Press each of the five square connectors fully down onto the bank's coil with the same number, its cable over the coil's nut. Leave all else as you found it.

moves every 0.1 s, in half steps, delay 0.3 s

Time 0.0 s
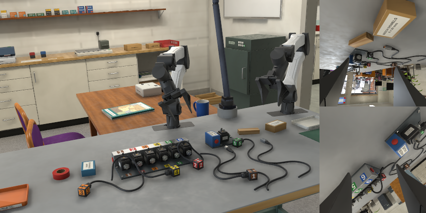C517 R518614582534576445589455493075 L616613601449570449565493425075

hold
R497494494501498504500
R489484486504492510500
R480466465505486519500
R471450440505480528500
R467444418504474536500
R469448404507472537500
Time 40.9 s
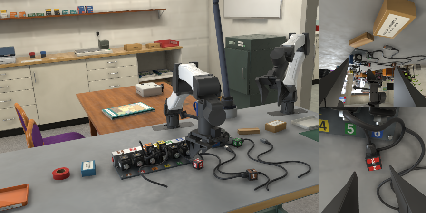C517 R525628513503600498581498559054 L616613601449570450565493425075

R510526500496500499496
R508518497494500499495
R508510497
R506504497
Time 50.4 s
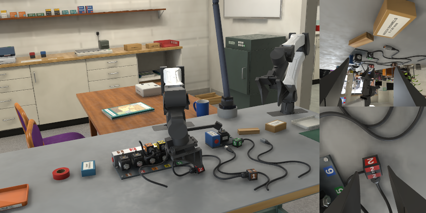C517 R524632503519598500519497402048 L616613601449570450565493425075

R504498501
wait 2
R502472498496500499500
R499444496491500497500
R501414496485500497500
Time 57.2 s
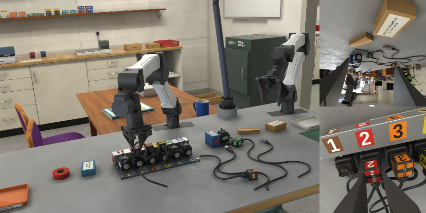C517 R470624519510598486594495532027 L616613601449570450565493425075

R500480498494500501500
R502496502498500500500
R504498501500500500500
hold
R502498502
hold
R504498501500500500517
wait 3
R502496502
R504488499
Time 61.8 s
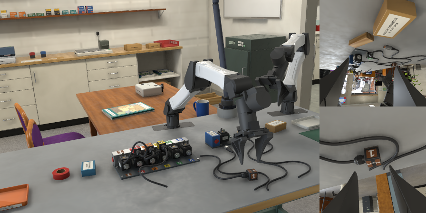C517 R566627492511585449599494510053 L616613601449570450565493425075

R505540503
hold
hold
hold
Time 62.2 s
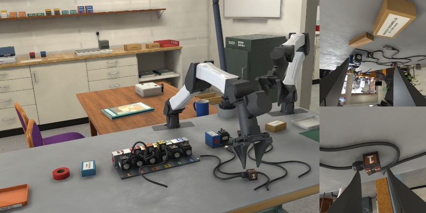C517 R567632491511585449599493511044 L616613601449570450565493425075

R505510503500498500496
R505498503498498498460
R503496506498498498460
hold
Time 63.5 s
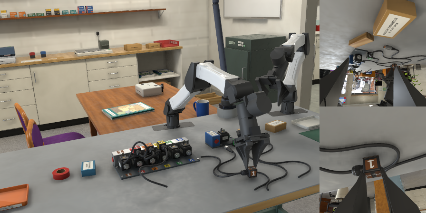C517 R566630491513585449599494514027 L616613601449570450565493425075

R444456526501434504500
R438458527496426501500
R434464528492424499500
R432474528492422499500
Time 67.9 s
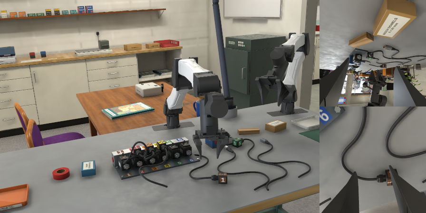C517 R534627503504597476600495494053 L616613601449570450565493425075

R525504490503562495500
R531506480503586493500
R534506472501602492500
R531508466498608490500
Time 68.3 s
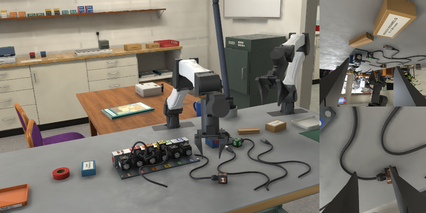C517 R537627502501597476596493473053 L616613601449570450565493425075

R524510463494606491500
R518512462492606491500
R512510463493598493500
R507508468491586494500
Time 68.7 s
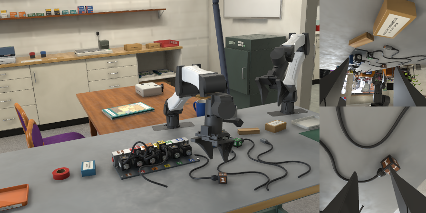C517 R542626497493597476563486424053 L616613601449570450565493425075

R502512475493570495500
R498516486497556496500
R497522494500540500500
R493524517509526503500
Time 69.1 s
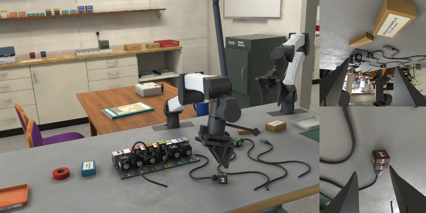C517 R544625489485595474507475403053 L616613601449570450565493425075

hold
hold
hold
R491500506503500504500
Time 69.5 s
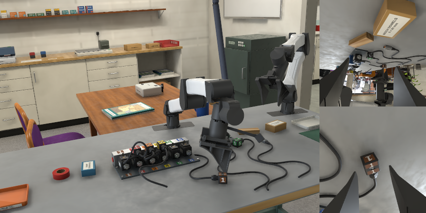C517 R544626484482594472482468407053 L616613601449570450565493425075

R485488486494498501496
R485500486492492503500
R483506487492490503500
R481504493494492503500
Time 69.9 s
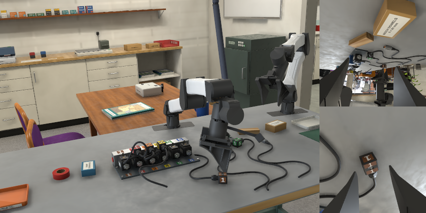C517 R543627484481594473482470406053 L616613601449570450565493425075

R482492491492494501500
hold
hold
hold
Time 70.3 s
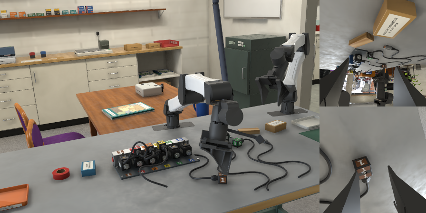C517 R541632483481594472488469406049 L616613601449570450565493425075

hold
R501464492487500498500
R506452491483500497504
R508454501
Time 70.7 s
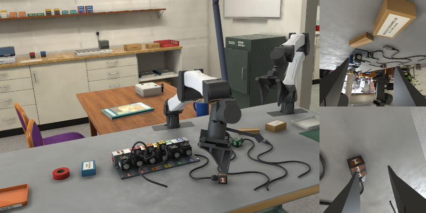C517 R541633483481594471489468406049 L616613601449570450565493425075

R508472513489500498500
R507506519502500500500
R504528513510500500496
R502536510514502500500
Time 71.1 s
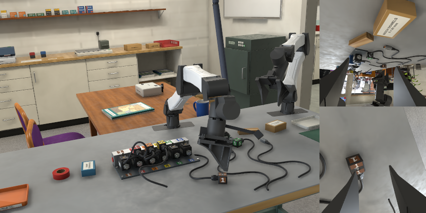C517 R542629483483592466489464408053 L616613601449570450565493425075

R497546509516504501500
R497548507514502502500
R498534502510502500500
R498518500
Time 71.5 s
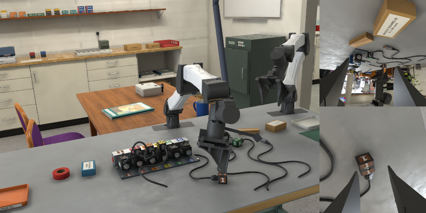C517 R541631485482594469488467406049 L616613601449570450565493425075

hold
hold
R498512500504502499495
R498518500504502499460
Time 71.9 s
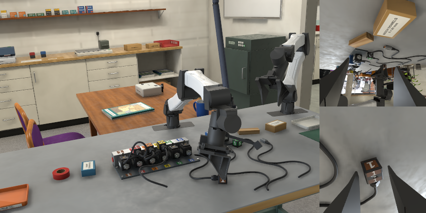C517 R541635485482595474487472405049 L616613601449570450565493425075

R498518498504502499460
R496520503504502499490
R495530509508500501490
R495528507506500501490
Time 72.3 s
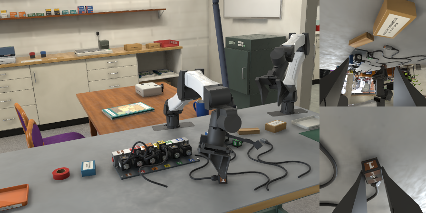C517 R541634484482595473487470405027 L616613601449570450565493425075

R495526507506502501490
hold
R495526507
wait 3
R496488503500500498500
R498448498491502497500
R499414496485502497500
R499384494481500495500
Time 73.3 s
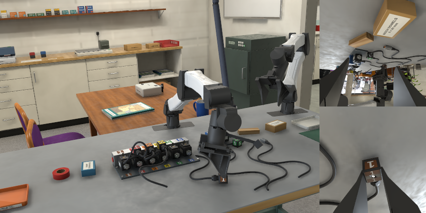C517 R541634484482595473487471405027 L616613601449570450565493425075

R493364493477500494500
R493354495473496495500
R479362508477486498500
R465374518482472503500
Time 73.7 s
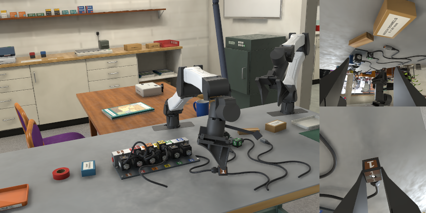C517 R541622484483593467487465407027 L616613601449570450565493425075

R446384526486456511500
R435392532485444517500
R425410535488438524500
R421428536489436528500
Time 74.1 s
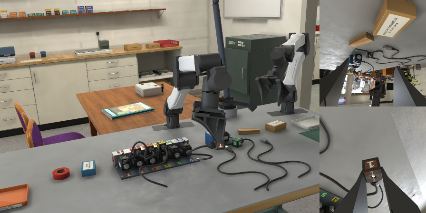C517 R537602486488589456498455411027 L616613601449570450565493425075

R420444530491436532500
R419452524491436532500
R414460521492438534500
R408462520490438536500
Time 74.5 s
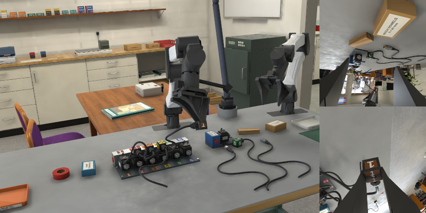C517 R523589492493585447541454421027 L616613601449570450565493425075

R406464522488438539500
R405460523488438539500
R402460521487438539500
R398466518487440539500
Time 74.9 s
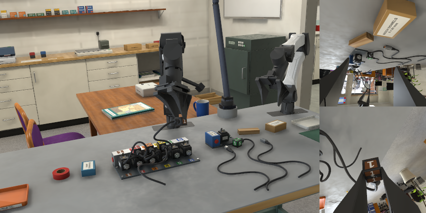C517 R508587496497584446578468446027 L616613601449570450565493425075

R391486515491442540500
R386516512501446538500
R379530515505448538500
R377534517506452533500
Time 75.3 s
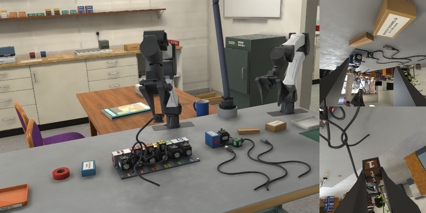C517 R490585500500582443598489484027 L616613601449570450565493425075

R386550522513458526500
R405566525519466517500
R436584529529478503500
R463590533533488492500
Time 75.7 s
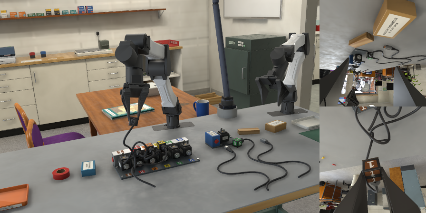C517 R468589504499583445598513517027 L616613601449570449565493425075

R484584533532494486500
R492576534530498487500
R498568533526500487500
R499562531523500490500
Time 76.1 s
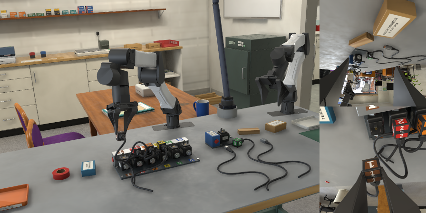C517 R458604510505592462594508532027 L616613601449570450565493425075

R500548524519500493500
R501540518515500493500
hold
R497520509
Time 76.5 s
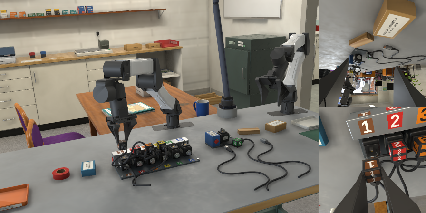C517 R458614515511596474594498533027 L616613601449570450565493425075

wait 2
R499506504502498500500
R498498500498498502500
R500502500498496502500
R502506502500496502500
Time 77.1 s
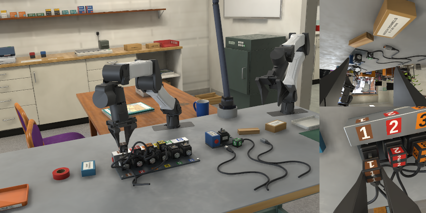C517 R458616515512596477594496533027 L616613601449570450565493425075

R502512502502496500500
R504516501504498499500
R505528503508498499500
R505540507512498498500
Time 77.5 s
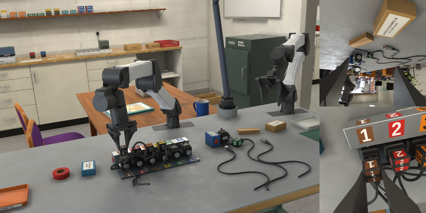C517 R459619515513597478594496534027 L616613601449570450565493425075

R506542509
hold
hold
R506536509511498496500
hold
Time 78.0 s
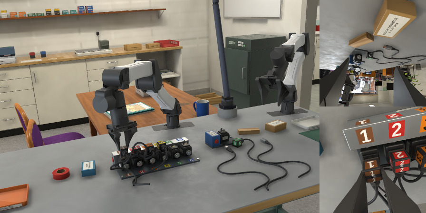C517 R459620515513597478594495534027 L616613601449570450565493425075

hold
R507556515517498495500
R508580523525500492500
R512616536536500488500
R518648548546498484500
R523672561553498480500
R524680567557498480500
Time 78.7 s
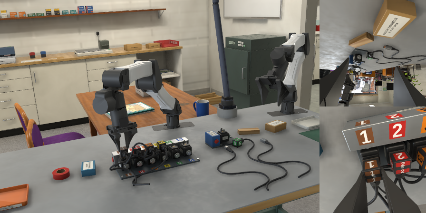C517 R458621515513597479594495534027 L616613601449570450565493425075

R521632549542498485500
R513578528525498492500
R506528513510500496500
R500488500498500502500
